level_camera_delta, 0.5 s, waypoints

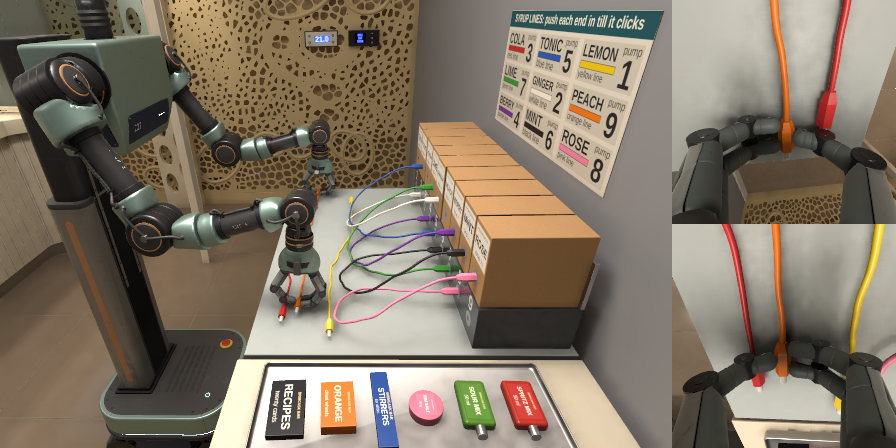R -100 584 701, -7 99 -10, 100 6 -3, 10, tips 0 -15 129, 12 12 130, -12 12 130. L -76 585 1324, -6 99 12, -99 -7 14, 10, tips 0 16 129, 12 -11 131, -12 -11 130. Base. Camera 592, -1 47 88, 100 3 0

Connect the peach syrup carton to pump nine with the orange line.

R500471500510501490490t500505498i500495498m500496498 L499470500500500491490t500497499i500503499m500501499
